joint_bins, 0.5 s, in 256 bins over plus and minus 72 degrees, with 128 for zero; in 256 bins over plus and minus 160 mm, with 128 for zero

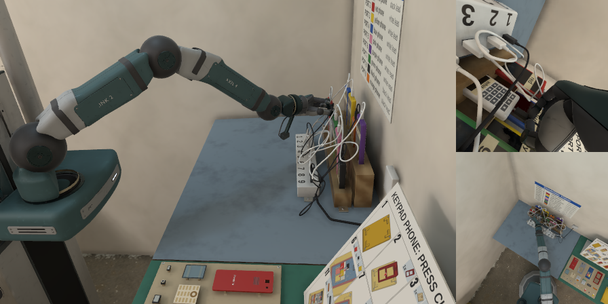R joints -35 60 71 -31 -82, 756 454 156, 97 -4 -22, 4 100 1, 0, tips 18 36 107, 19 54 108, 6 43 74. Torso joints 624. Base. Camera 611 -655 606, -17 87 -46, 99 13 -11

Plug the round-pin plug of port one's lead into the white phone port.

128 129 128 127 128 2 129 131 126 128 124 126 128 128 126 128 128 128 128
